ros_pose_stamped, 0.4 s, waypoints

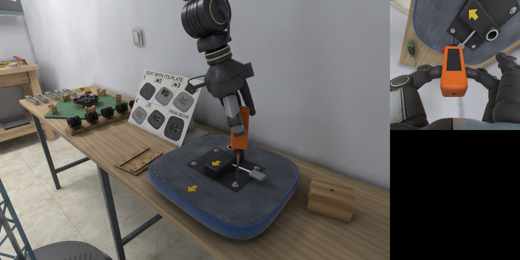R 711 -239 1032, 31 -12 -94, 47 88 4, 35, tips 0 -33 157, 30 95 176, 0 25 159, -30 95 177. Base. Camera 424 -736 1288, 28 86 -43, 95 -31 -2
pose: {position: {x: 0.7113, y: -0.2388, z: 1.0321}, orientation: {x: 0.242, y: 0.955, z: -0.021, w: 0.168}}
gripper: {position: 0.0348}
thumb: {thumb_x: 0.0000, thumb_y: -0.0332, thumb_z: 0.1571}
index: {index_x: 0.0303, index_y: 0.0947, index_z: 0.1760}
middle: {middle_x: 0.0000, middle_y: 0.0250, middle_z: 0.1594}
ring: {ring_x: -0.0303, ring_y: 0.0950, ring_z: 0.1767}
base: {forward: 0.0000, left: 0.0000, turn_left: 0.000}

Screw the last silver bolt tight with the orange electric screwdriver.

pose: {position: {x: 0.7078, y: -0.2364, z: 1.0246}, orientation: {x: 0.234, y: 0.957, z: -0.020, w: 0.168}}
gripper: {position: 0.0198}
thumb: {thumb_x: 0.0000, thumb_y: -0.0138, thumb_z: 0.1486}
index: {index_x: 0.0303, index_y: 0.0955, index_z: 0.1761}
middle: {middle_x: 0.0000, middle_y: -0.0049, middle_z: 0.1434}
ring: {ring_x: -0.0303, ring_y: 0.0956, ring_z: 0.1759}
